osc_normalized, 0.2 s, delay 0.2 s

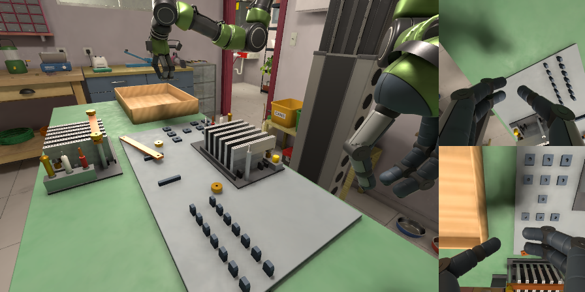R 555 -312 199, 0 0 -100, -12 99 0, 29, tips 0 -23 129, 12 22 130, -12 23 131. L 524 418 199, 0 0 -100, 84 -55 0, 16, tips 0 17 146, 12 -17 147, -12 -16 147. Base. Camera 804 479 348, -48 -74 -47, -85 53 2

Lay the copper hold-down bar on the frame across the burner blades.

[0.002, -0.001, -0.051, 0.000, 0.000, 0.000, 0.54, 0.000, 0.000, 0.000, 0.000, 0.000, 0.000, 0.000, 0.000, 0.000, -0.003, -0.002, -0.048, 0.000, 0.000, 0.000, 0.75, 0.000, 0.000, 0.000, 0.000, 0.000, 0.000, 0.000, 0.000, 0.000, 0.000, 0.000, 0.000]
